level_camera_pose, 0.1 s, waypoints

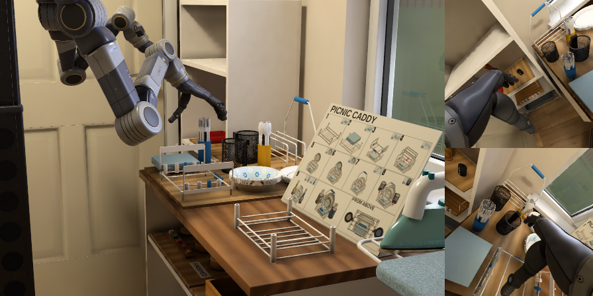R -77 349 1828, 0 100 -1, 93 1 36, 96, tips 15 -32 111, 21 125 111, 4 126 112, -13 127 108, -30 121 87. L -212 256 2083, 0 100 0, -93 0 -38, 96, tips 15 12 123, 21 -106 124, 4 -106 125, -13 -107 122, -28 -104 102. Base. Camera 530, 0 23 97, 100 0 0
R481587707500600499593501536096t500500500i500500500m500500500r500500500l500500500 L447564771500600500407500462096t500500500i500500500m500500500r500500500l500500500 B500500500

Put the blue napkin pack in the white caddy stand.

R473597714500600500593500538096
